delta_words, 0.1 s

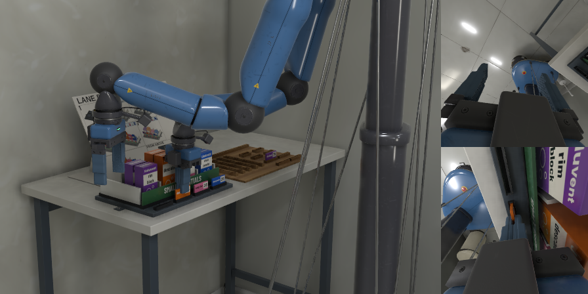R -104 599 1857, -2 100 2, -78 -3 63, 4. L -257 464 1549, 0 100 0, 26 0 97, 94. Base. Camera 640, 0 25 97, 100 0 0

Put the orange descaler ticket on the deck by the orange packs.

R down 6 tipaway 0 close 4 L right 0 B500500500
